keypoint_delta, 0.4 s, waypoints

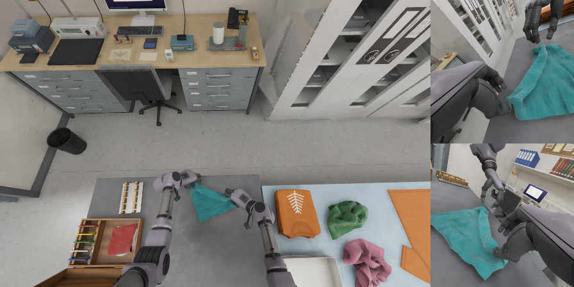R 77 949 100, -36 92 13, -61 -34 71, 35, tips 15 22 124, 23 72 125, 5 72 125, -11 40 66, -27 38 59. L -120 956 181, 12 99 -8, -80 5 -60, 35, tips 15 -22 124, 23 -72 125, 5 -72 125, -11 -40 66, -27 -37 59. Base. Camera 1819, 0 91 41, 100 0 0

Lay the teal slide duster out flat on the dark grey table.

R518467539521496446510517455t500500500i500500500r500501500l500500500 L470469504524498483525493495t500500500i500500500m500499500r500499499l500500500 B500500500
